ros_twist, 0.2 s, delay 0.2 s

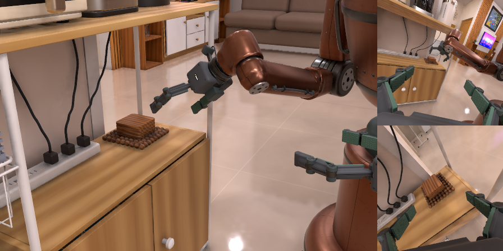R 569 -298 102, 48 -55 -68, -86 -44 -25, 138. L 381 99 147, 37 -92 -7, -93 -38 3, 138. Camera 805 682 461, -25 -89 -37, -96 27 0

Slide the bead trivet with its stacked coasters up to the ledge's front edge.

right_twist: {linear: {x: 0.120, y: -0.160, z: -0.023}, angular: {x: -0.12, y: 0.32, z: -0.51}}
right_gripper: {position: 0.138}
left_twist: {linear: {x: 0.000, y: 0.000, z: 0.000}, angular: {x: 0.00, y: 0.00, z: 0.00}}
left_gripper: {position: 0.138}
